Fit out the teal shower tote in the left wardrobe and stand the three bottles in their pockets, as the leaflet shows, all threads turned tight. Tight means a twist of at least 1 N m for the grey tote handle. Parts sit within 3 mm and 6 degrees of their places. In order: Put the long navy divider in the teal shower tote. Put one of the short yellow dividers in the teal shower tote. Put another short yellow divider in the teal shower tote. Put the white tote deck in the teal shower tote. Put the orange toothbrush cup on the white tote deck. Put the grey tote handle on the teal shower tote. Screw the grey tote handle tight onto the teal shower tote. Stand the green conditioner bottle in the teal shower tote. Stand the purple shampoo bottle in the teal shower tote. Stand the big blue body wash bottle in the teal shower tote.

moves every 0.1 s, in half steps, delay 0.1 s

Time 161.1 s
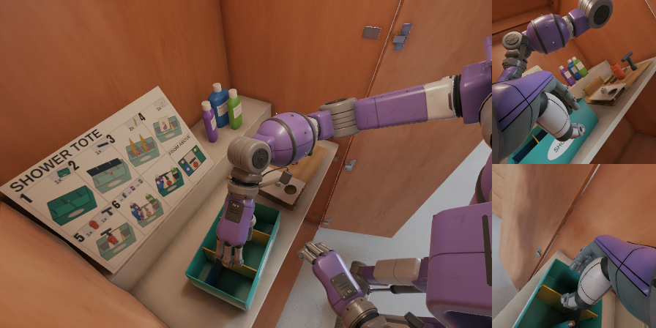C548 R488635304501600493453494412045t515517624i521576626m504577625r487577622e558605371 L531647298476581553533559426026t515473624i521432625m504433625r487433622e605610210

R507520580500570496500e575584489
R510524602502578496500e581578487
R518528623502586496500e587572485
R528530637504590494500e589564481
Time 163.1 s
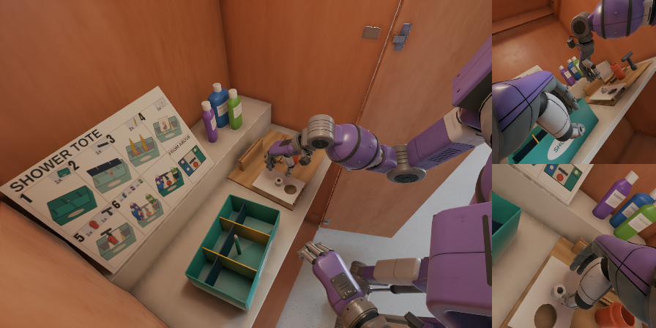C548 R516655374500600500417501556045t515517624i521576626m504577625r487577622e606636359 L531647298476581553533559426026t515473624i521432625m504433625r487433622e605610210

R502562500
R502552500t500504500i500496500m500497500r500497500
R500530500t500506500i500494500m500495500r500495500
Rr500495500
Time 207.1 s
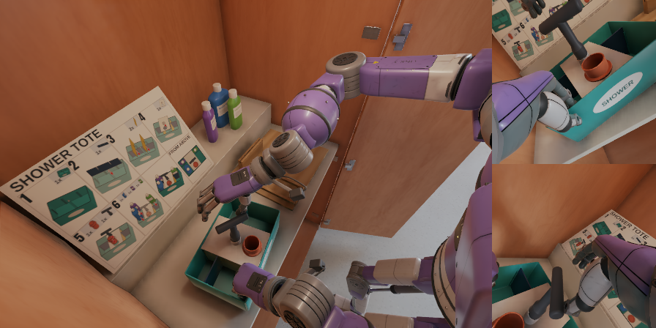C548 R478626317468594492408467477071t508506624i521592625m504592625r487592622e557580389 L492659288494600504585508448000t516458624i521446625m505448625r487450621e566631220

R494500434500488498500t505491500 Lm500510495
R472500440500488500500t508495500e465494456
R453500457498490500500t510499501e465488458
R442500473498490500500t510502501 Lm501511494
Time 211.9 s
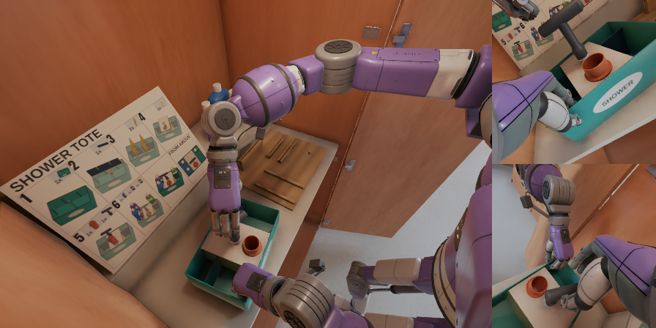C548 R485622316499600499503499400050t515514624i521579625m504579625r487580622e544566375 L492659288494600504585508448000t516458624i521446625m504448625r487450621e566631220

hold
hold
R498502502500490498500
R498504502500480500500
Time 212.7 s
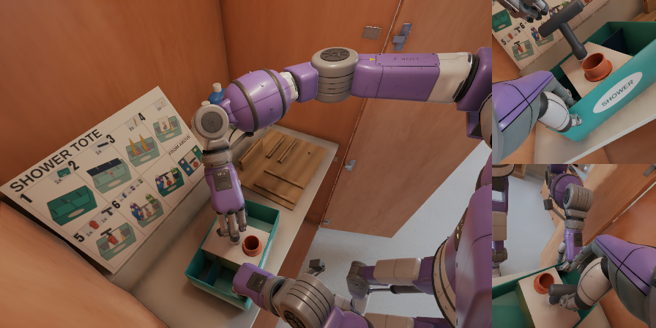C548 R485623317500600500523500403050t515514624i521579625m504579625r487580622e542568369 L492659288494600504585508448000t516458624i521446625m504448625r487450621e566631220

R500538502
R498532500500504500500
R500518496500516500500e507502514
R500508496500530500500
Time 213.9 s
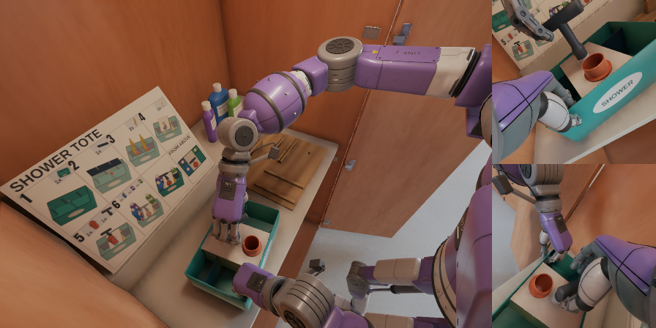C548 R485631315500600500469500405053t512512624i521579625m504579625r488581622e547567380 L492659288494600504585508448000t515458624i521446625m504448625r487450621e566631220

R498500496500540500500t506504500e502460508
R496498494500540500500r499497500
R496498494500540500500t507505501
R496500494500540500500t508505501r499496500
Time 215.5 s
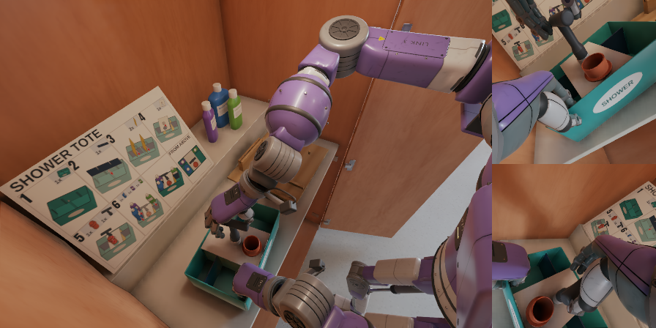C548 R482630312500600499401500484051t501511623i521576625m505578625r491587622e545557377 L492659288493600504585508448000t515458624i520446625m504448625r487450621e566631220

R490500503502546498500e484504471
R490500505500548500500t515506501e484506469
R490500505500548500500t515510501i500498500m499500500r496500500e486514471
R490500505500548500500t515514501i500495500m499498500r496499500e488534473
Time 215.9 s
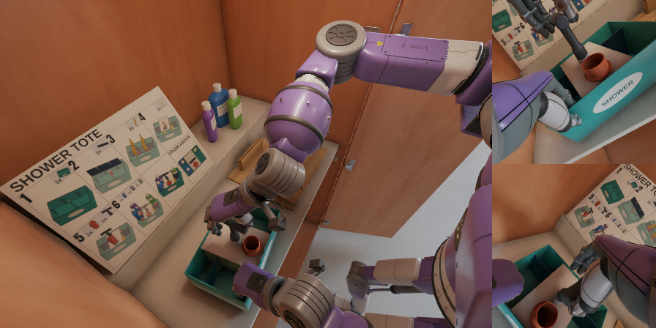C548 R481630311500600499401500514052t499511622i521578625m505578625r492587621e542558371 L492659288493600504585508448000t515458624i520446625m504448625r487450621e566631220

R492498506502548498500t516515501e490552475
R492498506502548498500t517513502i500498500r495499500e490558475
R492500506502544498500t517510502i500501500m499500500r495500500e492546474 Lt503463479i499521489m501512493r502508496
R494500508502536500500t518508502i500503500e495532476
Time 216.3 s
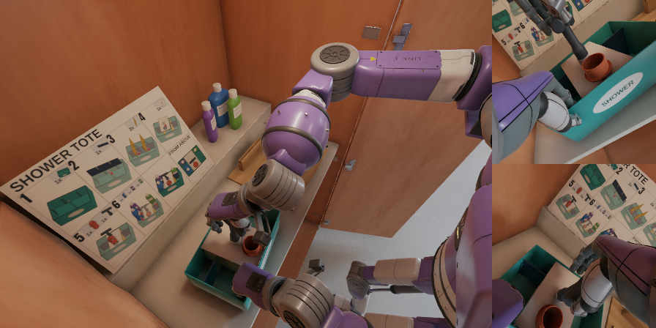C548 R480630311500600499407500536048t496512622i521573625m505577625r493589621e541566368 L492659288493600504585508448000t515458624i520446625m504448625r487450621e566631220

R494498508502524500500t520507503i500503500m499501500r494500501 Lm500511494
Rt521506503i500503500 Lm496508496
Rt522508503i500501500
Rt521513503i500498500m499500500 Lm498510494r502509495
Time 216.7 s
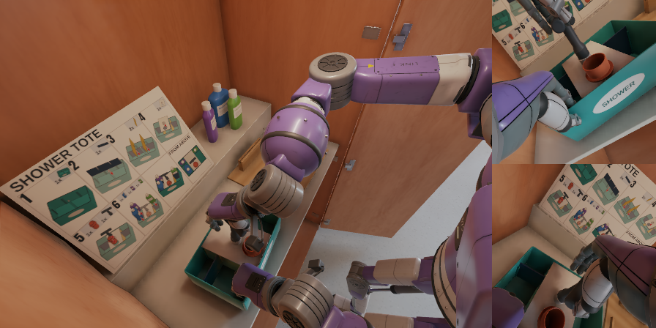C548 R480630311499600500410499543052t493510621i521577625m505577625r493589622e540570366 L492659288493600504585508448000t514458624i520446625m504447625r487449622e565631220

R496500508500510498500t521519501i500494499m499498499r494500500 Lm501513492
R498500506500498498500t521523500i500492499m499497499r494499500e504514508
R500500506500482498500t521520501i500496500m499498500e511522519 Lt504464479m499512493
R498498506502472498500t521515501i500501500m499500500r495499500 Lt504464479m496509496r501509495
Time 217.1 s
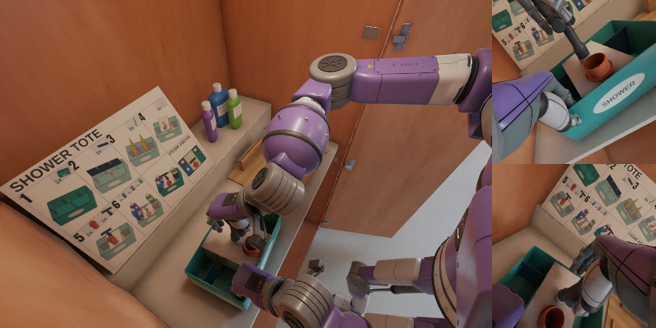C548 R480631311500600500406500535044t497514622i521570624m505575624r492589621e542572368 L492659288493600504585508448000t515458624i521446625m508447625r488449621e565631220

R498498506502470500500t518510502i500504501m499502501r496499500 Lm497510495
R498500504500468500500t515508501i500505500 Lm500513493
R498500500500468500500i500501500m500499500
R500500500500466500500t509507500 L504506498
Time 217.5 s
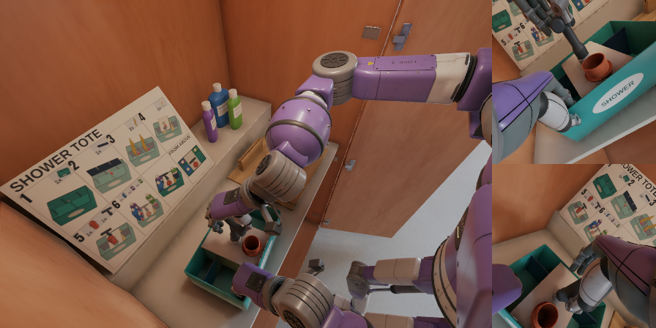C548 R481630312499600500401499511048t508513624i521575625m504576625r488588621e545572374 L492659288493600504585508448000t514458624i520446625m503447625r486449621e565631220

R502498498500464500500t507506500i500499500m500499500 L504502498t504472486i499517492m501510494r502506497
R504492500500464498500t506501501i500505501m500504501r500492500 Lt501490496i500506498m501504498r501502499
R502482500500470498500t506500501 L504500498t500501500i501500500m501499500r500499500
R502464500500482500500i500505500m500504500e503472514 L502498498t501501500i503499500m501499500r500499500
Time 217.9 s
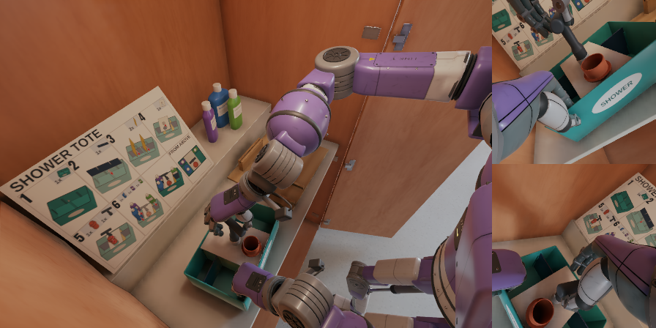C548 R481629312500600500401500487049t515514625i521577626m504578626r488582622e547570378 L492659288494600504585507448000t514459624i519445625m503446625r487448621e566631220

R502452500 Lt500502500i501498500m501498500r500498500
R502450502t500500499 L502498500t500502500i501498500m501498500r500498500
R500456500t498500500 L502494500t500506500i501495500m500494500r499492500
R500474500500500498500 L500482500t500510500i501490499m500490499r500488500
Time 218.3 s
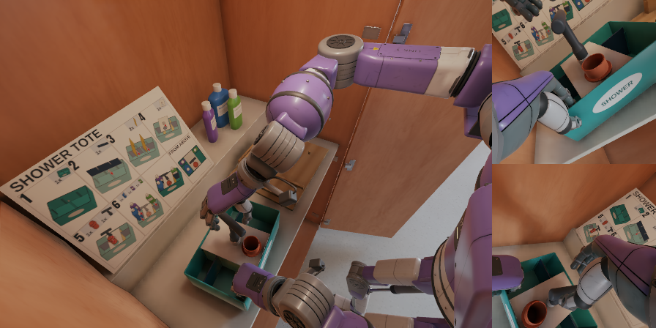C548 R482619312499600500401499484050t517514624i521579625m504580625r488580621e547564380 L492659288494600504585507448005t514462624i520441626m504443625r486444622e565631220

R500490500 L500468500i500492500m500492500r501490500
L500452500t501507500i500496500
L500444500r501498500
L498450500
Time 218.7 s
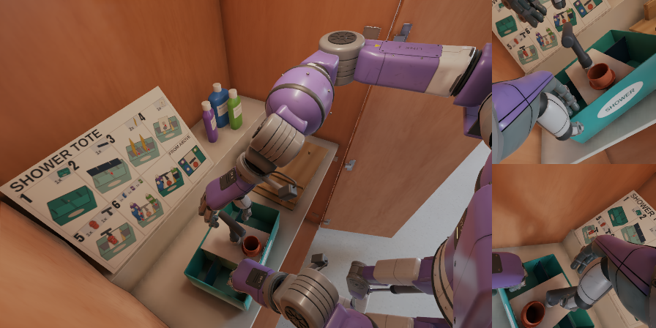C548 R482618312500600500401500484051t515514625i521579625m504580625r488580622e547564380 L492650288494600504585507448022t515471624i521434625m504435625r487434622e561631221

L500464500
L500480500
hold
hold
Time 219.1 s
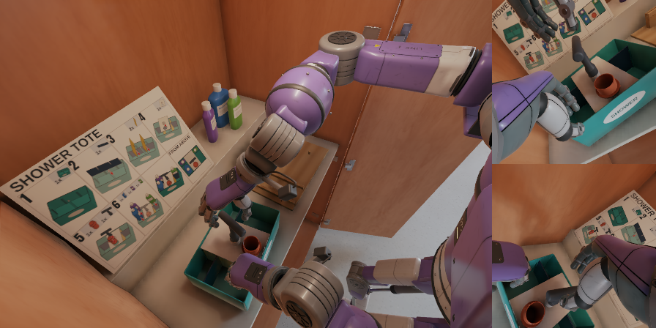C548 R482618312500600500401500484051t515514625i521579625m504580625r488580621e547564380 L492645288494600504585507448022t515472624i521434625m504435625r487434622e558631221

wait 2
L494502496500496504500
L485502491502490508500e511494489
L477502481507484514500e517488479
L468500474509480521500e524484468
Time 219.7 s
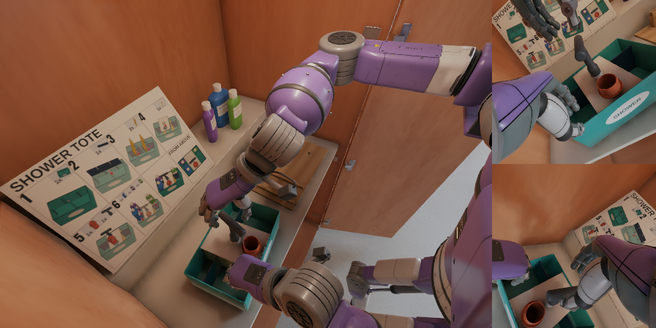C548 R482618312500600500401500484051t515514625i521579625m504580625r488580621e547564380 L491645287491600504587510451022t515472624i521434625m504435625r487434622e559631221

L464496468512478527500e532482466
L462488466512480535500e536476460
L466484466515484541500e541470455
L476478467515492543500e545464451
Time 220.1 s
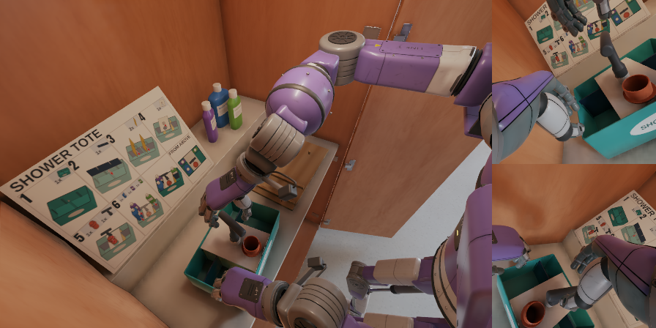C548 R482618312500600500401500484051t515514625i521579625m504580625r488580621e547564380 L482643281469595510589533467022t515472624i521434625m504435625r487434622e567626211

L488472475515502545500e545458451
L505470488513514543500e543452449
L526476502510528539500e541448451
L547486513508538530500e537446454
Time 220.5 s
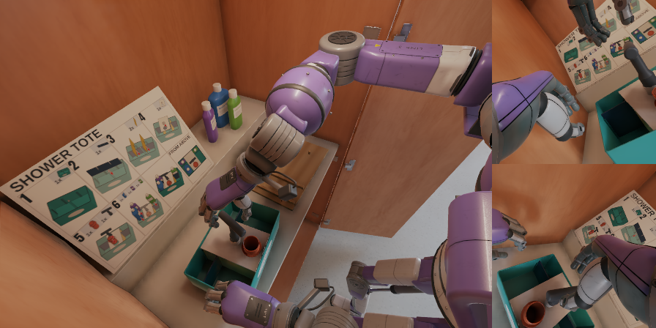C548 R482618312500600500401500484051t515514625i521579625m504580625r488580621e547564380 L480637277443580521573560468022t515472624i521434625m504435625r487434622e575616201

L567500522505548520500e533444456
L586512527503554510500e528444460
L598524524498556500500e522446467
L603534518496554492500e516450471
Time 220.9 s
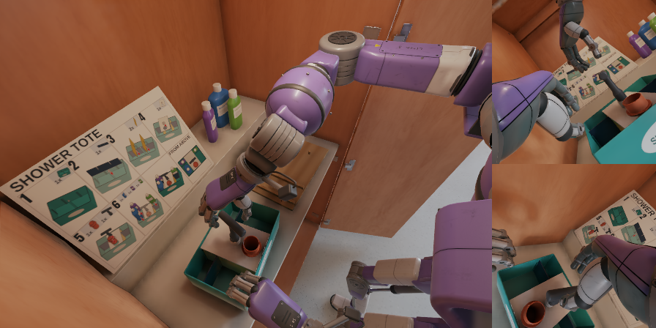C548 R482618312500600500401500484051t515514625i521579625m504580625r488580622e547564380 L495637282445572543551569449022t515472624i521434625m504435625r487434622e581605192

L601538510493550486500e510454473
L588536503491542485500e507462478
L574532497491534485500e503470484
L556524495493524488500e501476486
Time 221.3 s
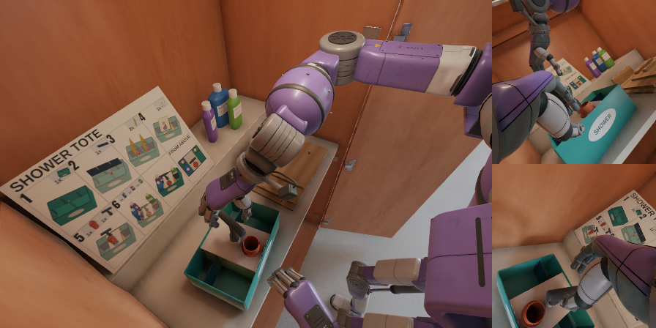C548 R482618312500600500401500484051t515514625i521579625m504580625r488580621e547564380 L513644284465577553538563432022t515472624i521434625m504435625r487434622e583598189

L530512496496512492500e498486492
L512506497e498494496
Le498496496
hold
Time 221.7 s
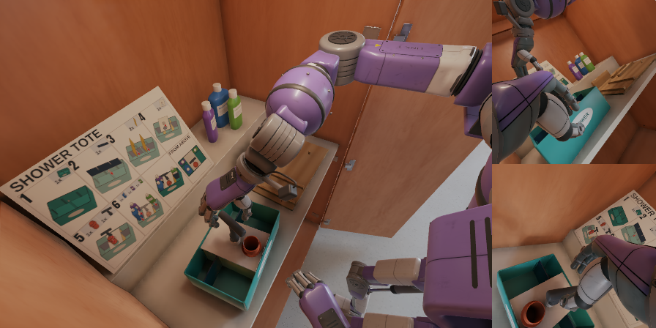C548 R482618312500600500401500484051t515514625i521579625m504580625r488580622e547563380 L522647284476581554533559426022t515472624i521434625m504435625r487434622e584595187

hold
hold
R498498500
R494490498500498502500
R486478497500494506500e500506500
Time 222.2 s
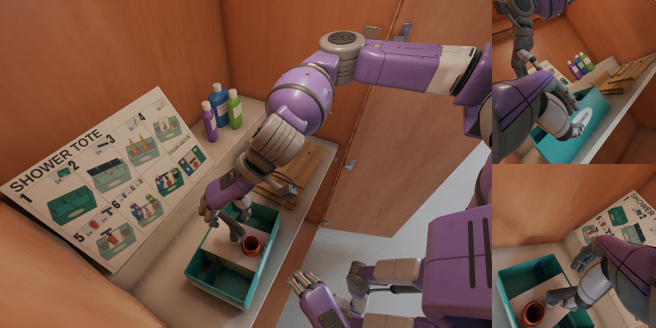C548 R481618312500600500401500484051t515514625i521579625m504580625r488580622e547563380 L522647283476581553534559426022t515472624i521434625m504435625r487434622e583595187

R480466497501492510500e502514500
R476456499501492512500e502520500
R470446504501490514500e502522500
R465438510501488516500e502528500
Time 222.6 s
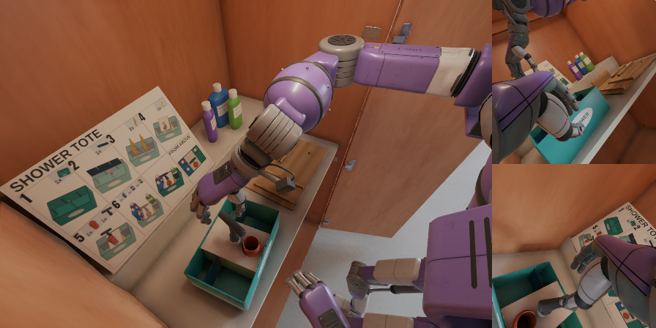C548 R477610312493600500403493478051t515514625i521579625m504580625r488580622e547567380 L522647283476581553534559426022t515472624i521434625m504435625r487434622e583595187

R459430523503490518500e502528498
R458422535505490522500e504530498
R457416551509490523500e504532498
R458412569513490523500e504532498
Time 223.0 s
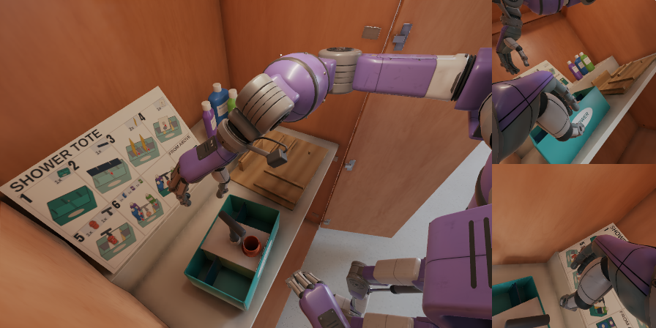C548 R468595317480598502406481470051t515514625i521579625m504580625r488580622e548573379 L521647283476581553534559426022t515472624i521434625m504435625r487434622e583595187

R461414585517492523500e504530496
R466416602521492523500e506528496
R473420622525494522500e506528496
R482434635527494518500e506528496
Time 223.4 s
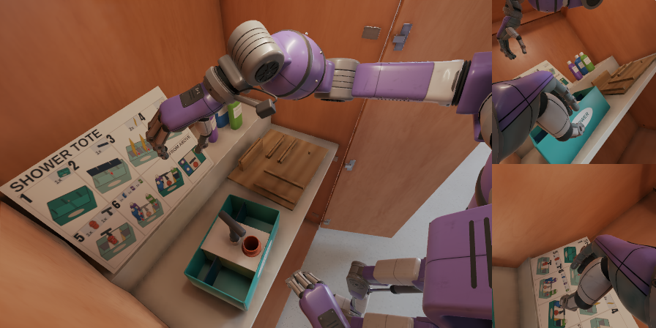C548 R460576336464592513412471461051t515514625i521579625m504580625r488580622e549579379 L521647283476581554534559426022t515472624i521434625m504435625r487434622e583595187

R493448645529496514500e504528496
R502464656531498510500e506526496
R512486662528498504500e506528496
R522506657526496500500e508526496
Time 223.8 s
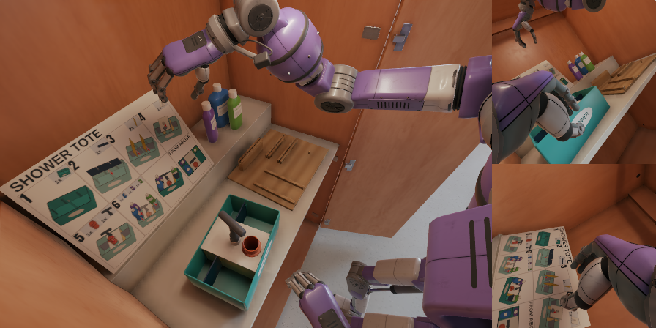C548 R459567367456585529416472453051t515514625i521579625m504580625r488580622e550584378 L522647283476581554534559426022t515472624i521434625m504435625r487434622e583595187

R531528652526496496500e510530495
R541542644524496493500e510528495
R546556629519494491500e510528495 L500500500
R549568617517492489500e510528495
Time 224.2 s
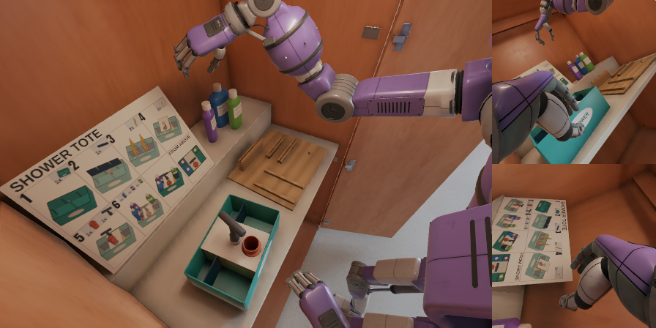C548 R466573399457581540417483446051t515514625i521579625m504580625r488580622e552591377 L522647283476581553534559426022t515472624i521434625m504435625r487434622e583595187

R548570599515492489500e510524495
R547574585511492489500e510522495
R546572571509490489500e510520495
R541566556507490492500e508518496
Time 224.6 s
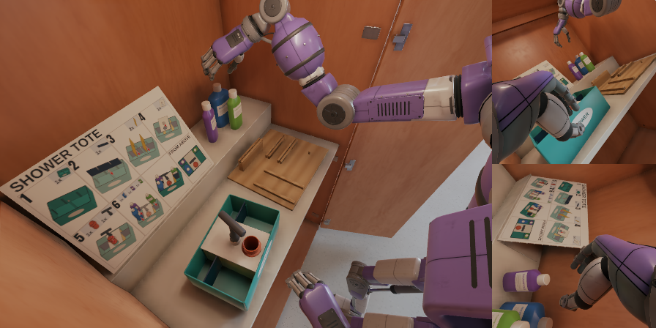C548 R476586417460580544420492441051t515514625i521579625m504580625r488580622e554594376 L521647283476581553534559426022t515472624i521434625m504435625r487434622e583595187

R537558542506492492500e506516496
R530548532504494494500e506514496
R523536521504494496500e504510498
R515522513e504506498
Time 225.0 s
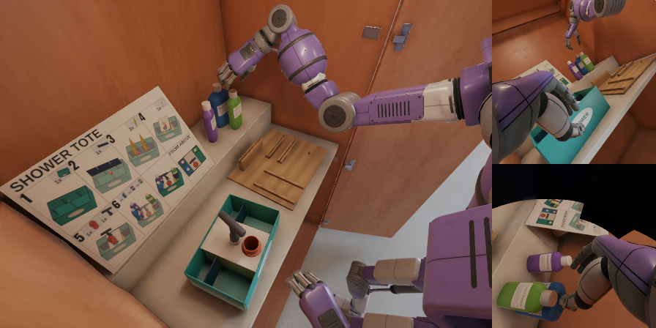C548 R484599427461581544424499435051t515514625i521579625m504580625r488580622e556598376 L521647283476581553534559426022t515472624i521434625m504435625r487434622e583595187

R506512506
R500502502500500498500
hold
R500498500
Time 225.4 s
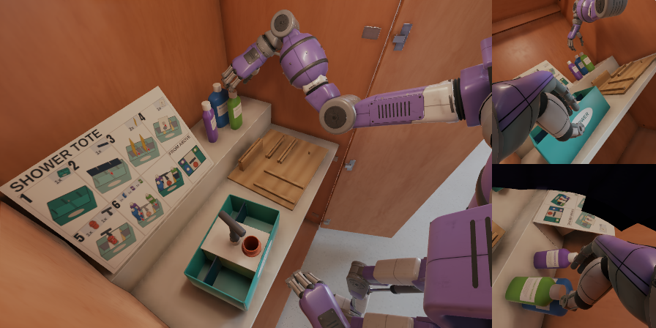C548 R485601428461581544425500434051t515514625i521579625m504580625r488580621e556598376 L521647283476581553534559426022t515472624i521434625m504435625r487434622e583595187

hold
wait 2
R502498498
hold
hold
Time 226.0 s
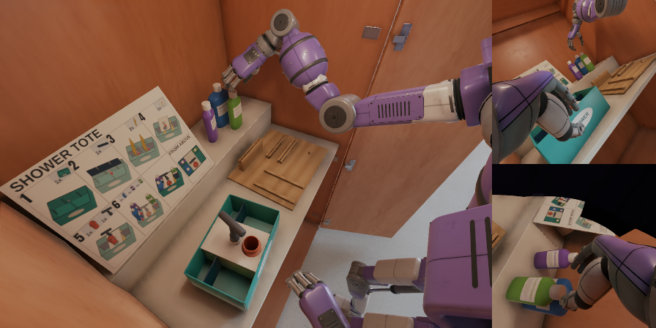C548 R486601428461581544425500434051t515514625i521579625m504580625r488580622e556599376 L521647283476581553534559426022t515472624i521434625m504435625r487434622e583595187

hold
R493516508t500502499i500498500m500498500r500498500e507504510
R485530517t500506499i500497500e515504519
R481542523t500502500i500498500e522504527
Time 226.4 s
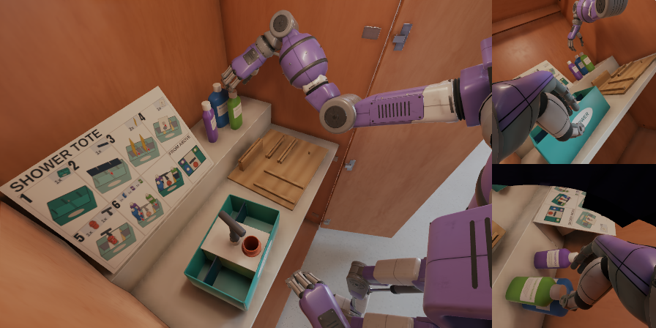C548 R484604430462581544425500434047t515516624i521578625m504578625r488579622e557599377 L522647283476581553534559426022t515472624i521434625m504435625r487434622e583595187

R477540523t500506500i500497500m500498500e522500527
R481540521t500498500i500500501m500499500e518500525
R485532517t500501500i500498500m500498500r500497500e515498521
R491518511t500504500i500495500m500495500r500495500e513498515
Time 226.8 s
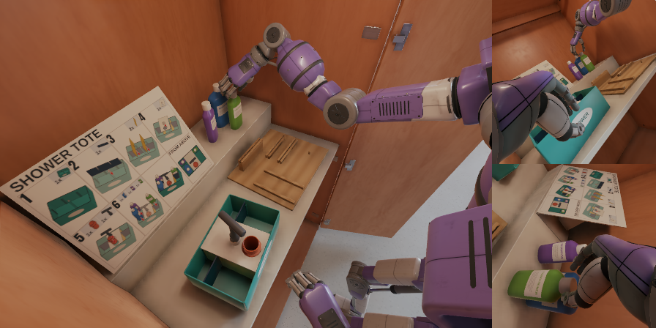C548 R481611434462581544425500434043t515519624i521577626m504577625r488578622e560599381 L521647283476581553534559426022t515472624i521434625m504435625r487434622e583595187

R494508504t500504500i500494499e511500511
Rt500504500i500495500m500495500r500495500e511502509
R500502502t500504500i500495500m500495500r500495500
R500502502m500495500r500495500
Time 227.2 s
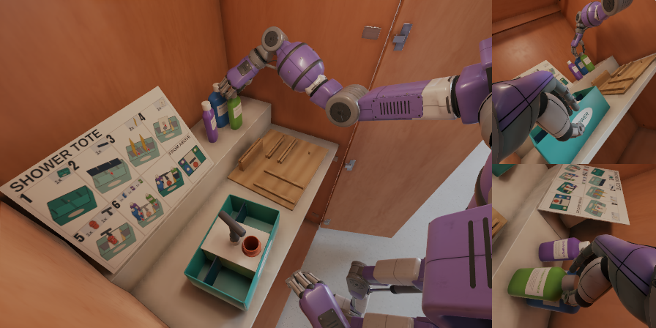C548 R480613435462581544425500434033t515523624i521570625m504571625r488572622e563599385 L521647283476581554534559426022t515472624i521434625m504435625r487434622e583595187

Rt500504500i500495500m500495500r500495500e511500509
R498502500t500499500i500495500m500495500r500495500
R500502502i500495500m500495500r500495500
Ri500499500m500495500r500495500e506500506
